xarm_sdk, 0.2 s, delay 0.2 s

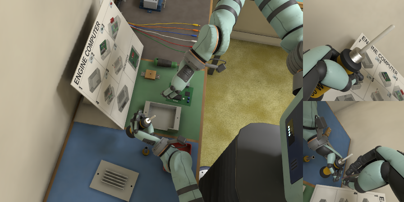R 440 -120 1051, 39 -4 -92, 34 94 10, 2, tips 13 32 104, 18 49 105, 3 46 105. L 520 -85 956, 37 -92 13, -91 -39 -15, 0, tips 12 -40 101, 17 -35 102, 3 -37 102. Base. Camera 458 321 1736, 3 -51 -86, -98 -17 6
right.set_servo_cartesian([440.4, -120.4, 1050.7, 173.5, 22.2, 157.6])
right.set_gripper_position(25)
right.move_thumb(12.9, 32.2, 104.0)
right.move_index(17.8, 48.5, 104.8)
right.move_middle(2.9, 45.9, 105.2)
left.set_servo_cartesian([520.1, -84.8, 955.9, -49.2, -78.2, 161.8])
left.set_gripper_position(0)
left.move_thumb(11.6, -40.1, 100.5)
left.move_index(17.2, -34.8, 102.2)
left.move_middle(3.4, -37.0, 102.3)
base.move(0.0, 0.0, 0.0)

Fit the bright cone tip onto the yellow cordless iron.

right.set_servo_cartesian([443.4, -69.0, 1051.1, 173.2, 23.8, 159.4])
right.set_gripper_position(0)
right.move_thumb(12.9, 35.3, 103.0)
right.move_index(17.6, 45.8, 103.9)
right.move_middle(3.3, 44.5, 104.7)
left.set_servo_cartesian([520.1, -84.6, 956.0, -49.7, -78.3, 162.3])
left.move_thumb(26.4, -69.2, 79.8)
left.move_index(14.3, -9.4, 81.6)
left.move_middle(4.9, -28.0, 96.4)
